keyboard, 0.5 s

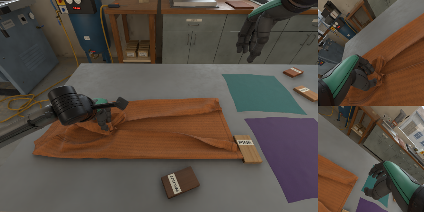R 238 177 378, 0 100 -1, 0 1 100, 40, tips 15 19 124, 21 74 125, 4 74 125, -13 75 122, -28 76 109. L -184 402 310, 0 100 0, 14 0 -99, 20, tips 15 -28 125, 21 -64 125, 4 -62 126, -13 -64 122, -28 -66 109. Base. Head 0 35. Camera 1246, 0 71 70, 100 0 0

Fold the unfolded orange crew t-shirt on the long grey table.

L> x19 thumb -1 -7 0 index 0 9 0 middle 0 9 0 ring 0 8 0 little 0 8 0
